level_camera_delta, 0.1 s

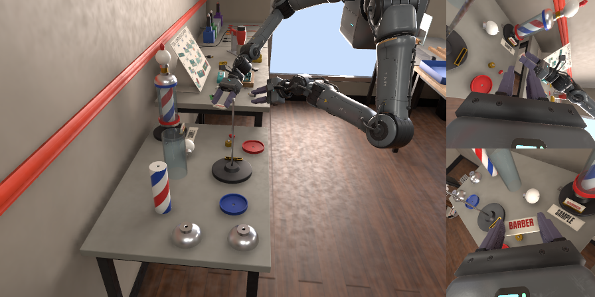R -9 622 1362, -48 63 -61, -70 14 70, 69. L 131 526 1209, -72 46 52, 1 -74 67, 28. Base. Camera 822, 0 54 84, 100 0 0

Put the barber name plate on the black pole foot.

R524465506492480503490 L500482540517501494500 B500500500
